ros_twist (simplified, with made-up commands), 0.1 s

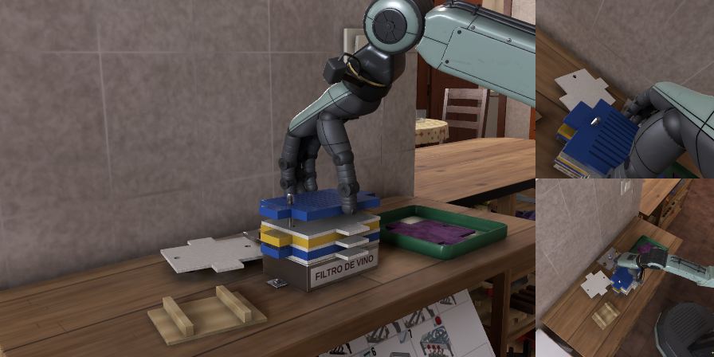R 464 395 114, 0 0 -100, 93 38 0, 94, tips 19 -2 149, 27 112 150, 5 112 150, -16 111 145. Camera -241 657 286, 95 -25 -19, -26 -96 -3

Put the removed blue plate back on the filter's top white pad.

twist: {linear: {x: -0.001, y: -0.004, z: -0.039}, angular: {x: 0.00, y: 0.00, z: 0.00}}
gripper: {position: 0.080}
thumb: {thumb_x: 0.000, thumb_y: 0.000, thumb_z: 0.000}
index: {index_x: 0.000, index_y: 0.000, index_z: 0.000}
middle: {middle_x: 0.000, middle_y: 0.000, middle_z: 0.000}
ring: {ring_x: 0.000, ring_y: 0.000, ring_z: 0.000}
